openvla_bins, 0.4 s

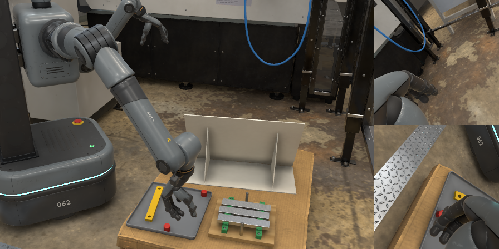R -4 258 1163, 46 85 25, -75 21 63, 38, tips 17 20 124, 26 74 125, 6 74 125, -13 40 67. L -154 -388 1863, -1 90 43, -89 19 -41, 96, tips 17 13 122, 29 -106 123, 6 -107 125, -18 -107 121. Base. Camera 1000, 1 -90 -43

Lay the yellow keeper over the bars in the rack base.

140 122 185 141 223 133 99 128 128 128 128 128 128 128 128 128 128 128 128 128 128 128 128 128 128 255 128 128 128 128 128 128 128 128 128 128 128 128 128 128 128
